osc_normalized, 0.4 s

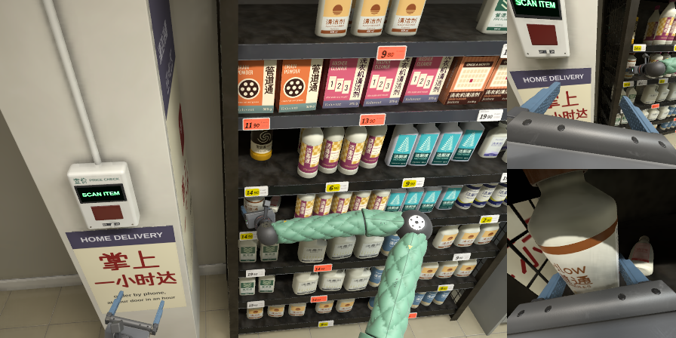R 743 -560 65, 78 -56 -28, -58 -81 0, 82. L 689 35 173, 55 -83 -7, -83 -52 -21, 110. Camera 97 291 1141, 47 -62 -63, -78 -63 3

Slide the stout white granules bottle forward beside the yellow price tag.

[-0.012, 0.007, -0.031, 0.000, 0.000, 0.000, -0.33, 0.000, 0.000, 0.000, 0.000, 0.000, 0.000, -1.00]
